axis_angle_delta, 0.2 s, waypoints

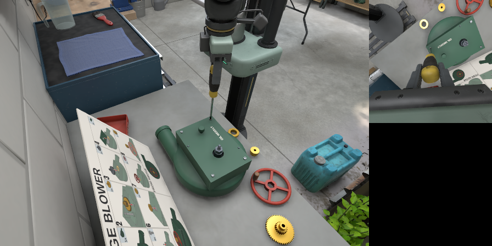R 396 376 289, 0 0 -100, 49 87 0, 32. Camera 704 757 629, -32 -59 -74, -87 50 -2

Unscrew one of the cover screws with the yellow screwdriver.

position: 0.0 0.0 -0.3; rotation: 0.00 0.00 1.00 28.0; gripper: 2.2
